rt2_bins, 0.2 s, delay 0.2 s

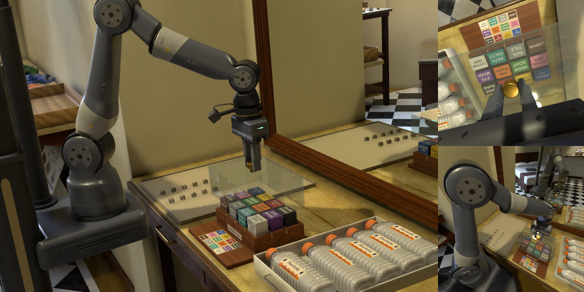R 391 -271 192, 0 0 -100, 7 100 0, 27. Base. Camera -308 -1479 700, 43 85 -31, 87 -48 -10

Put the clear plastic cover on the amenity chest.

0 128 128 114 128 128 128 255 128 128 128
